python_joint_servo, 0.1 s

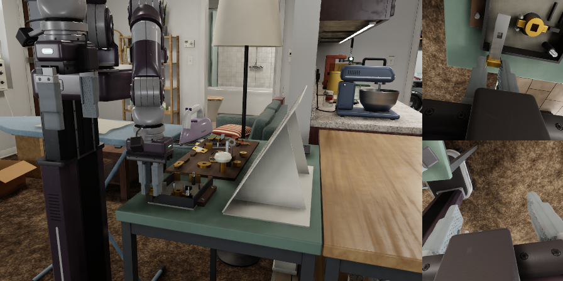R joints 66 11 22 116 1 31 -67, 189 -478 248, 1 1 -100, 0 -100 -1, 94. L joints -69 76 4 58 -1 42 154, 254 -300 49, 1 1 -100, 100 -9 1, 19. Torso joints 872. Base. Camera 532 -983 352, -19 95 -25, 98 20 1
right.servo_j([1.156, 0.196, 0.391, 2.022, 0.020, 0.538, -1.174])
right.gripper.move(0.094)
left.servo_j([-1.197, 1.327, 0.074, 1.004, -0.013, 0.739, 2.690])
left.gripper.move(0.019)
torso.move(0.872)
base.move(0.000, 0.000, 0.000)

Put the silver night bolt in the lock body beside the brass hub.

left.servo_j([-1.197, 1.340, 0.076, 0.995, -0.014, 0.732, 2.691])
left.gripper.move(0.000)
